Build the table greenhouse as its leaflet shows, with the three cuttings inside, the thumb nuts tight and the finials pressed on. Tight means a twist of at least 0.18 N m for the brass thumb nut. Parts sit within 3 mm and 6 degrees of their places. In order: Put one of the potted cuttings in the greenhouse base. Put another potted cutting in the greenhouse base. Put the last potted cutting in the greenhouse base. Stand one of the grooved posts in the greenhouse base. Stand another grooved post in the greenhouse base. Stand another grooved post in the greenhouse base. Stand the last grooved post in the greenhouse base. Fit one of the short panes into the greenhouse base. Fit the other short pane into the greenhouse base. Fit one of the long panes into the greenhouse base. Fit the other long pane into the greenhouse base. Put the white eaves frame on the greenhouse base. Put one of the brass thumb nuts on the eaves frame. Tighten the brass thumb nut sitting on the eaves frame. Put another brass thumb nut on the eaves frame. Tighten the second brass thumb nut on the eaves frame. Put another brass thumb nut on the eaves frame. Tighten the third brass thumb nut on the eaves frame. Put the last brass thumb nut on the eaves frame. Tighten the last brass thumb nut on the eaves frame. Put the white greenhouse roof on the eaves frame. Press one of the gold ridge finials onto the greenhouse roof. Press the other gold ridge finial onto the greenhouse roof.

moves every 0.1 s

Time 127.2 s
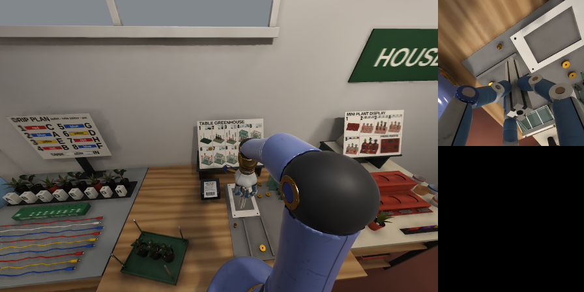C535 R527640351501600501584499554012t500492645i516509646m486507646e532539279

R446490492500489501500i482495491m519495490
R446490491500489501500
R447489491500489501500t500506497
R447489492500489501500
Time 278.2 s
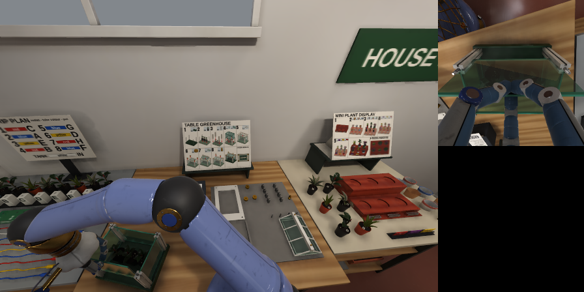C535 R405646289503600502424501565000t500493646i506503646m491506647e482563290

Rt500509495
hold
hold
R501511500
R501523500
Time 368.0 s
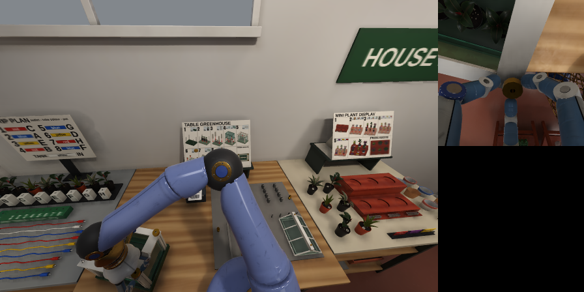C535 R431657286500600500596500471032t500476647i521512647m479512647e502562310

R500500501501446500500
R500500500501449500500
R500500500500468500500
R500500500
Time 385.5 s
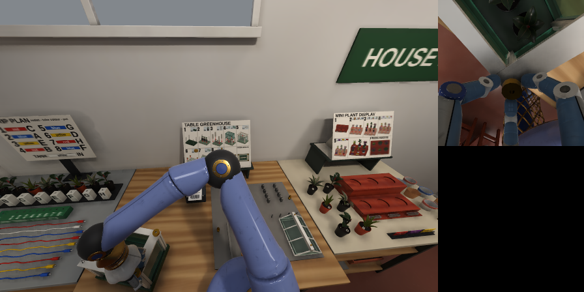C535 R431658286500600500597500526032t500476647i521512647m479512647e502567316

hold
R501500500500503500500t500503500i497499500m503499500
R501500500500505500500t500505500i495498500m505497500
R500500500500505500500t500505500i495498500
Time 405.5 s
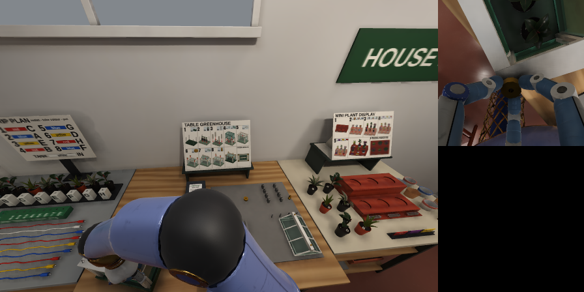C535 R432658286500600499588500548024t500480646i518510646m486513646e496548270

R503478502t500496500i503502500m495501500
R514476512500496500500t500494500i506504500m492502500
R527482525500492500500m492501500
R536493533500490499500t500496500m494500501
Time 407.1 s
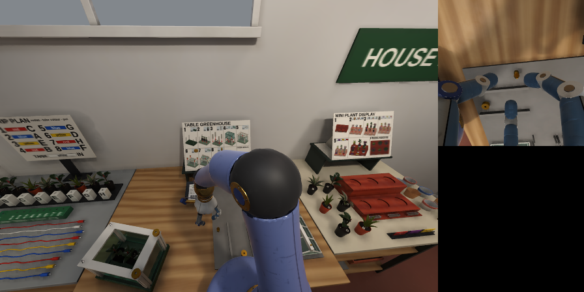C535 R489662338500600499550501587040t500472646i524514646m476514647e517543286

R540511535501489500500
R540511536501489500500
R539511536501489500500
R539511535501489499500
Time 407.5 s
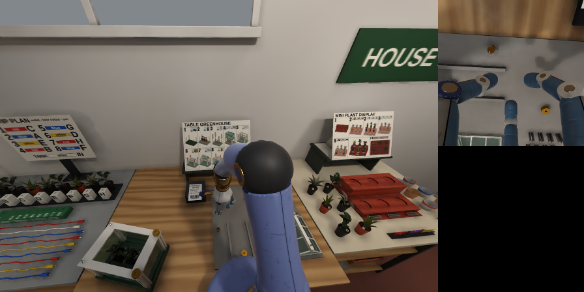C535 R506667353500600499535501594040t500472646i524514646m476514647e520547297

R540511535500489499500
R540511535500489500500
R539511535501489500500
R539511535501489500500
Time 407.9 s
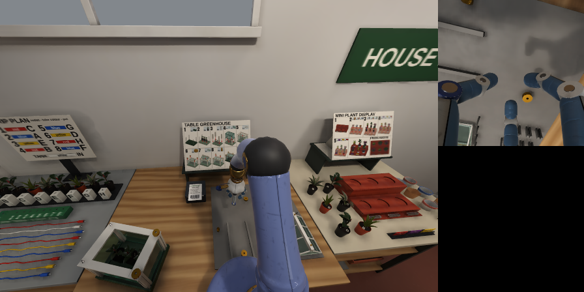C535 R523672368500600499519501598040t500472646i524514646m476514647e526554310

R539511535501489500500
R536515532501490500500
R531519528501492499500
R521521518501495499500
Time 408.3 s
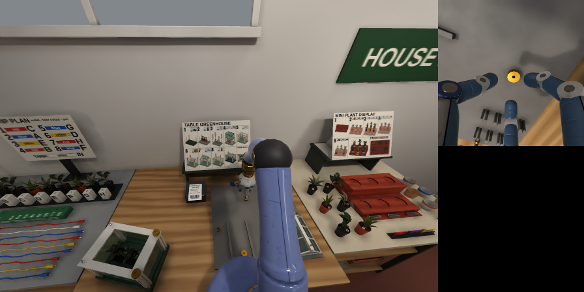C535 R538679382500600499504501600040t500472646i524514646m476514647e534563322

R510521509
R502513502501499500500
R500505500
hold
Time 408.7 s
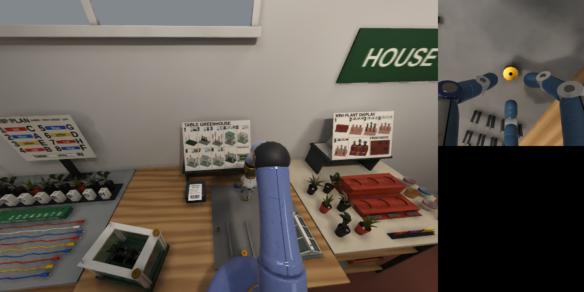C535 R541685385500600500502500600040t500472646i524514646m476514647e535567325

hold
R499508499500502500500
R499516499500503500500
R500521500
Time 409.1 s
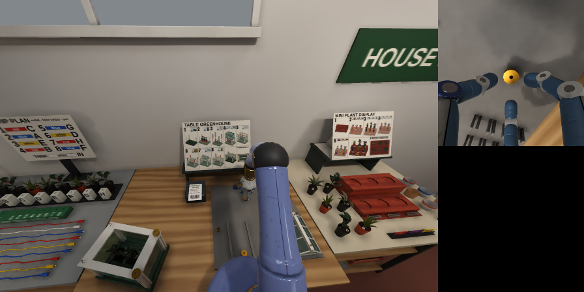C535 R541687384500600500504500600040t500472646i524514646m476514647e535569327

R500522500501502500500
R500519499
R500514499
R500508500
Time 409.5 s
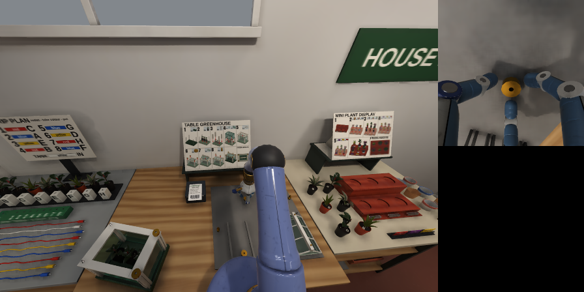C535 R541697384500600500506500600040t500472646i524514646m476514647e535573330

hold
hold
hold
Rt500505500i496498500m504498500
hold
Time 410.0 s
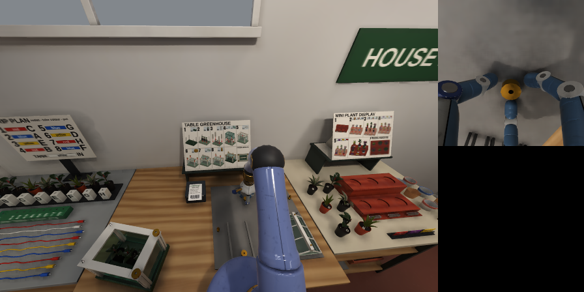C535 R541697384500600500506500600038t500473646i524514646m476514647e535573330

Rm504498500
Rt500505500i496498500m504497500
Rt500505500i496498500m504497500
Ri496498500m504497500
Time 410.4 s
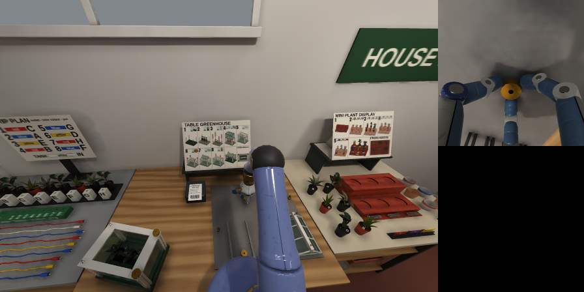C535 R541697384500600500506500600026t500480646i519511646m481511647e535573330

Rt500505500i496498500m505498500
Rt500501500i496498500m501500500
Rt500503499i497498499m505498498
Rt500507496i491494495m511494494
Rt500509495i489493493m513492493
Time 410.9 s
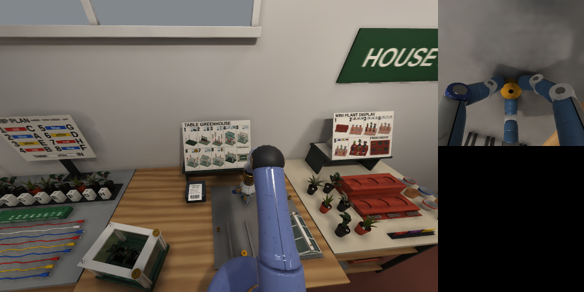C535 R541697384500600500506500600022t500482647i516509647m483510647e535573330

Ri489494494
hold
Rt500508497i490495495
hold
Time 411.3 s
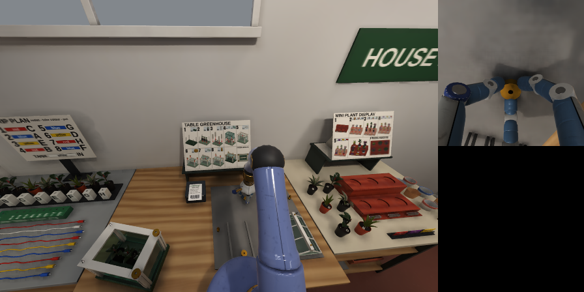C535 R541697384500600500506500600021t500482646i516509646m483509646e535573330

hold
R500486500
R500471500
R500457499
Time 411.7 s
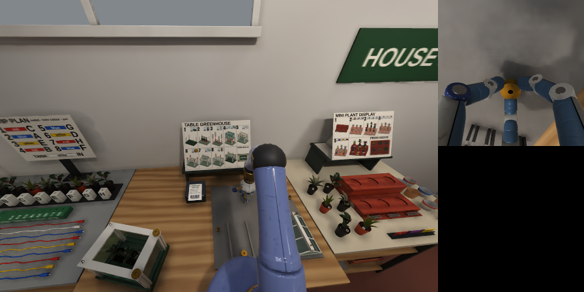C535 R541693384500600501506499600021t500482646i516509646m483509646e535570328

R500449500t500509496i489495495
R500445499t500510496i488494494m514492493
R498445499499499500500t500512495i486493493m516491492
R493446496499494500500t500512494i486492492m517490491
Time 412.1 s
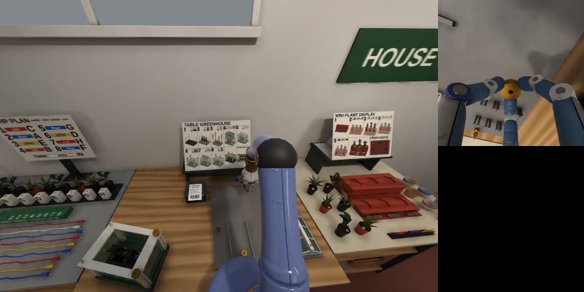C535 R540668384500600501505499600020t500483646i515509646m483509646e535559317

R486449492499489500500
R474458485499481499500
R463468480499474499500
R456481477499469500500
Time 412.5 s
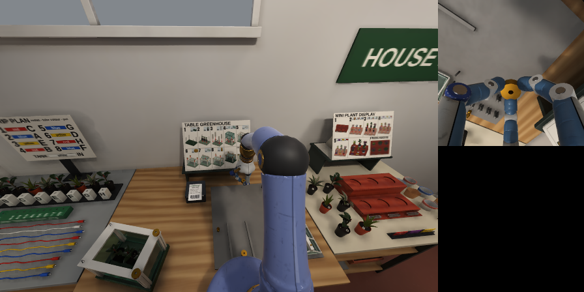C535 R530650378500600501479499598020t500483646i515509646m483509646e532550305

R453491474499466500500
R452497473499465500500
R452499473499465500500
R452500473499465500500
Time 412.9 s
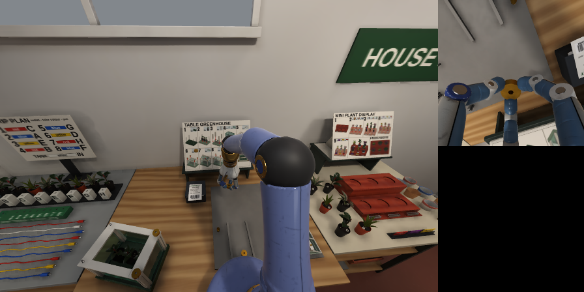C535 R512648368501600501438500579020t500483646i515509646m483509646e528546298

R452500473499465500500
R451500473499465501500
R451499473500465501500
R452499473500466500500
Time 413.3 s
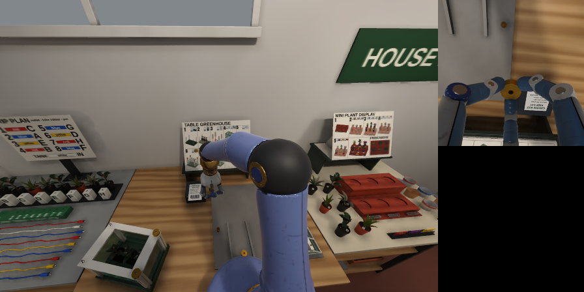C535 R488648355500600501405500530020t500483646i515509646m483509646e524545294

R452500473499466500500
R452500474499466500500
R452500474500465501500
R451500473500465501500
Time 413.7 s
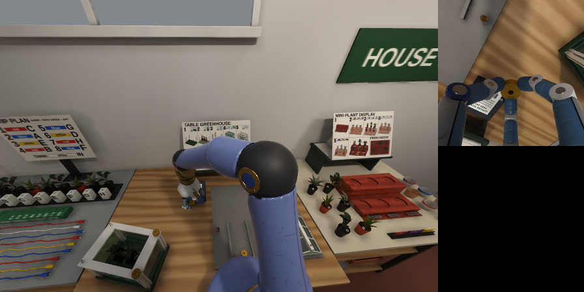C535 R468648343501600500402501478020t500483646i515509646m483509646e519546294

R452499473499465500500
R452500473499466500500
R452500473500466501500
R452500473500465501500
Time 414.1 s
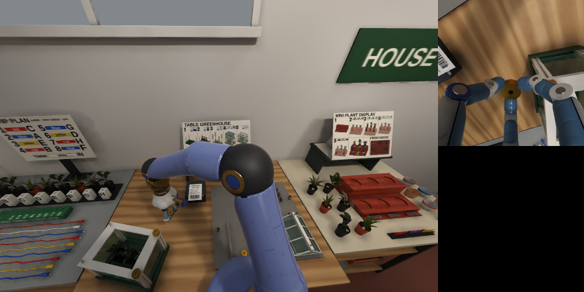C535 R447648332501600500426501432020t500483646i515509646m483509646e511549297

R452499474500465501500
R452500474500465500500
R452500473500466500500
R452500473500466501500
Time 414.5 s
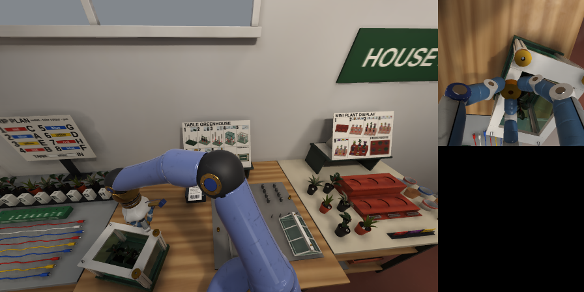C535 R426648320501600500471500404020t500483646i515509646m483509646e499557301

R452500473500465501500
R452499473500465501500
R452500473500466501500
R452500473500466501500
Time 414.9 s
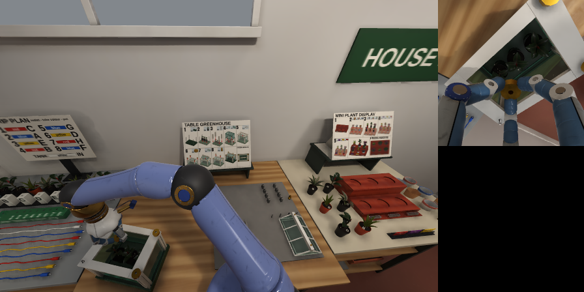C535 R405648308501600500523499403020t500483646i515509646m483509646e484568302

R452500474500466501500
R455500476500467501500
R459500477500470501500
R468500482501477501500
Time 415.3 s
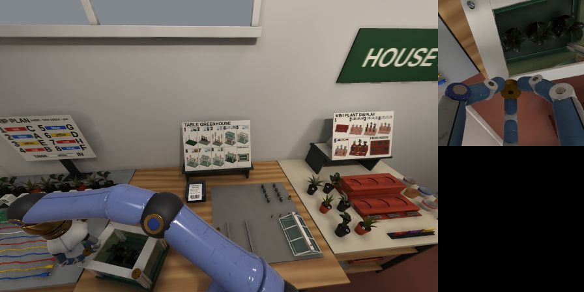C535 R385648297501600499566499425020t500483646i515509646m483509646e466585294

R477500488501484501500
R488500494500492501500
Ri486493493m517490490
hold
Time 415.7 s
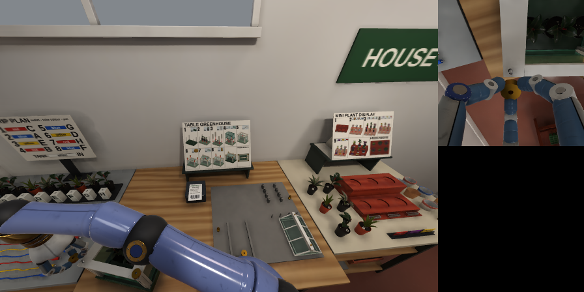C535 R379648294501600499577499436020t500483646i515509646m483509646e460593287

hold
R500505501
R501510502
R501512502
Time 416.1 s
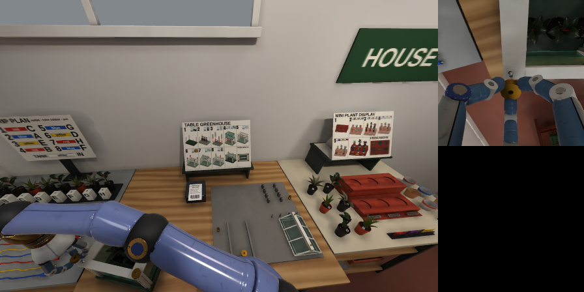C535 R379650294500600499577500436020t500483646i515509646m483509646e460593288

R500511502501500501500t499509496i488494494m515492492
R500509501t499507497i491496496m512493494
R501507501
R500506500
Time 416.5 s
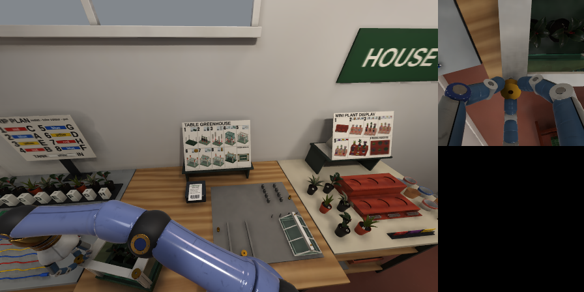C535 R379655295500600500577501436021t500482646i515509646m483509646e461592290

R500505500t499508497
Rt499508497
Rt499508497
R500500500
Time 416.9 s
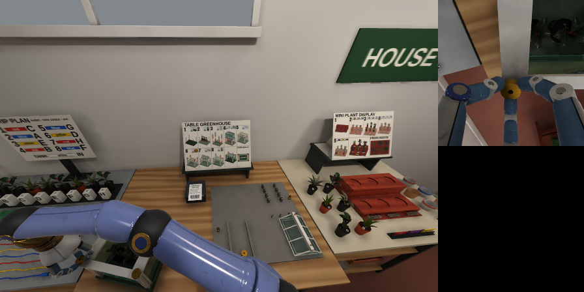C535 R379656295499600500577501436021t500482646i515510646m483509646e461593290

hold
Rt499508496i491495496
R500500500500502500500t499507496i492496496m512494494
R500501500500504500500t499507497i493496497
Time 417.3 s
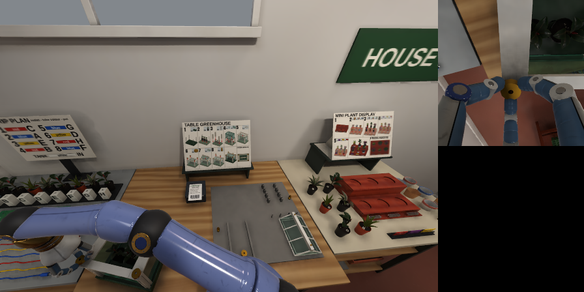C535 R379656295499600500576501435021t500482646i516509646m483509646e461593290

R500502500500505500500m511494495
R500502500500509500500t499506498
R500501500500525500500
R500500500500542500500
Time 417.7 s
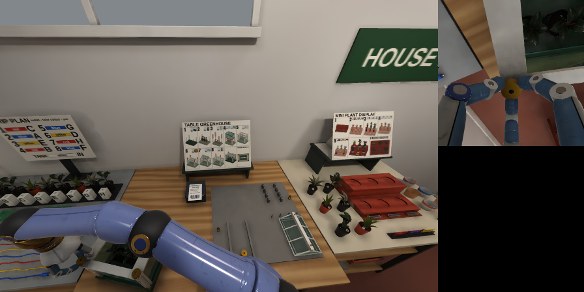C535 R379657295500600500561500421021t500482646i517509646m484510646e461593290

R500500500499551500500t499507497i491497496m510492494
R500500500499552500500t499508496i489496495m511491493
R500500500500552500500t499509496i488496495m512490493
R500500500500553500500
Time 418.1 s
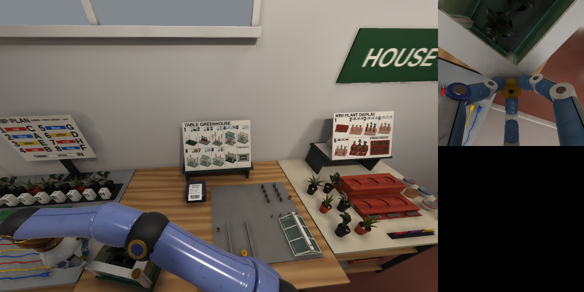C535 R379657295500600500499500400021t500482646i517509646m485510646e461592288

R500500500500553501500
R500500500500552501500m511490493
R500499500500552500500
R500500500499553500500
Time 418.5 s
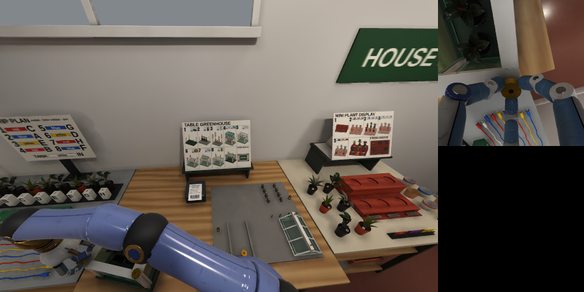C535 R379657295500600500422500438021t500482646i517509646m484510646e461590286

R500500500500553500500
R500500501500552500500
R500500501500552500500
R500499500500552501500
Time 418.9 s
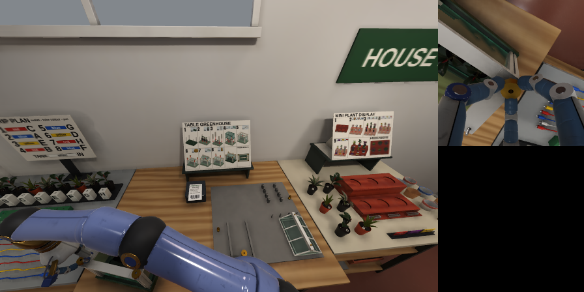C535 R379657295500600500401500512021t500482646i517509646m484509646e460590284

R500500500500553501500
R500500501500553501500
R500500501500552500500
R500500500500552500500
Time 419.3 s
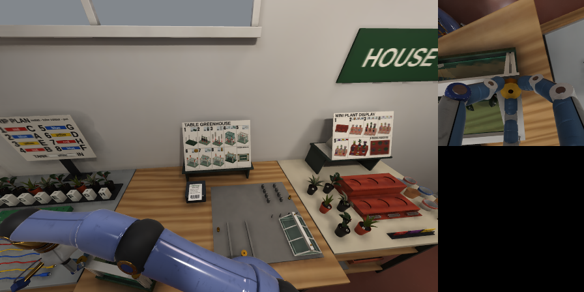C535 R379657295500600500438500579021t500482646i516509646m484509646e460589282

R500500500500553501500
R500500500500553501500i488497495m511491494
R500500500500552500500
R500500500500552500500
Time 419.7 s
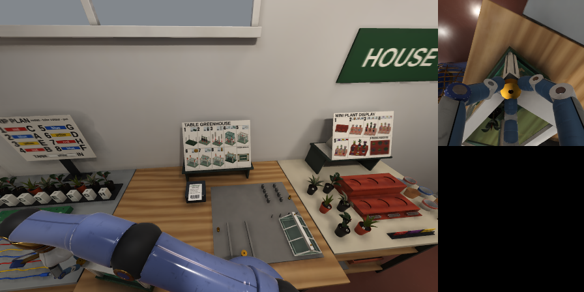C535 R379657295500600500503500600021t500482646i516509646m484509646e459589280

R501500500500552501500
R501500500500553501500
R501500500499553500500
R500500500499552500500
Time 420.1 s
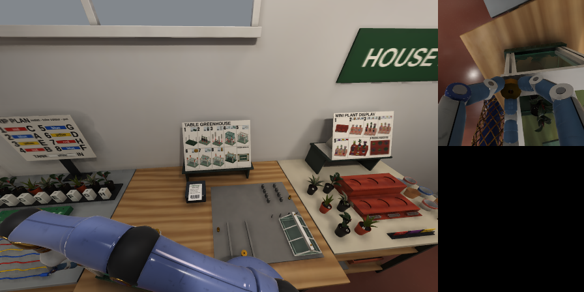C535 R379657295500600500579500561021t500482646i516510646m484509646e459589278

R500500499500552500500
R501500499500549500500
R500500499500531500500i489495495
hold
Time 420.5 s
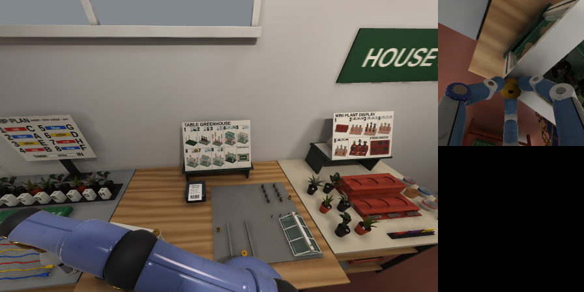C535 R379658295500600500600500500021t500482646i516510646m484509646e459589276

hold
R500500499500500500500
hold
hold
R500500499500497500500t500507497i491496496m508493496
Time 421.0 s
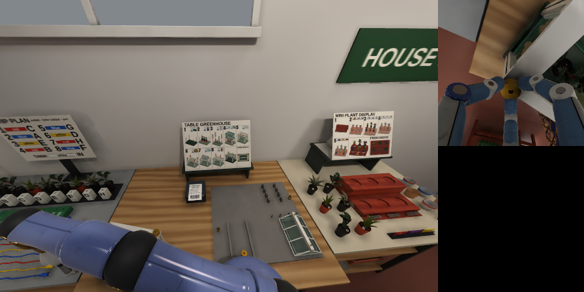C535 R379658295500600500600500499021t500482646i516509646m484509646e458589276

R500500499500495500500t500502499i497499499m503498499
R500500499500494500500t500499500i501500500m499500500
R500500499500491500500t500499500i501501500m499501500
R500500500500474500500t500498500i501501500m498501500
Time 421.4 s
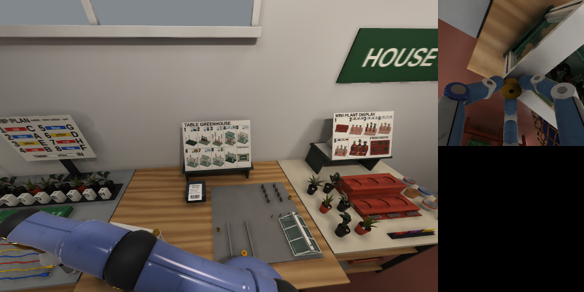C535 R379658295500600500599500513024t500480647i518511647m482510646e458589276

R500500500500456500500t500498500i501501500m498501500
R500499500500448500500t500497500i502501500m497502500
R500499500500447500500m498501500
R501500501500447500500m499501500
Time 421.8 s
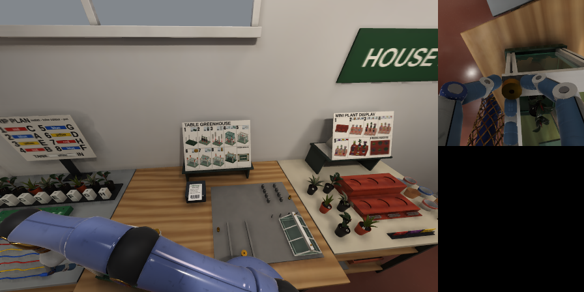C535 R379658295500600500563500578030t500477647i519512647m480511646e459589278

R501500501500447500500t500499500i501500500
R500499500500446500500
R500500500500446500500i501500500e501502509
R500500500500447500500m499501500
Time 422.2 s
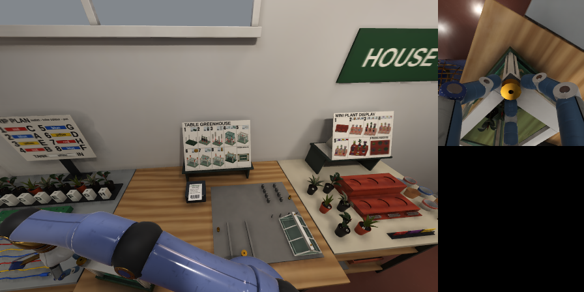C535 R379657295500600500487500599031t500477647i520512647m480511646e460589281

R501500500500447500500
R500500500501447500500
R500499500501447500500
R500499500500447499500
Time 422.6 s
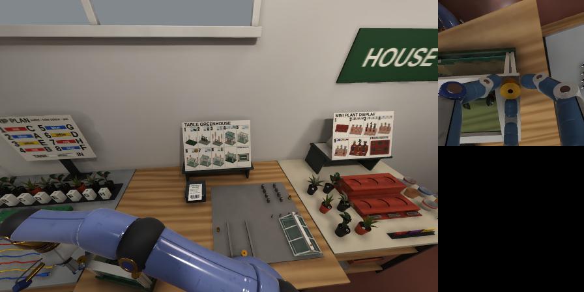C535 R379657295499600500420499560032t500476647i521512647m479512646e460589283

R501500500500446499500
R500500500500446500500
R500500500500447500500
R501500500500447499500
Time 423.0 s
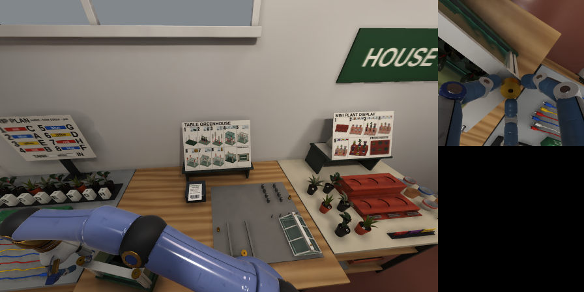C535 R379657295500600500401499484032t500476647i521512647m479512647e460590285

R501500500501447499500
R500500501501447500500
R500500500500447500500
R500500500500446500500
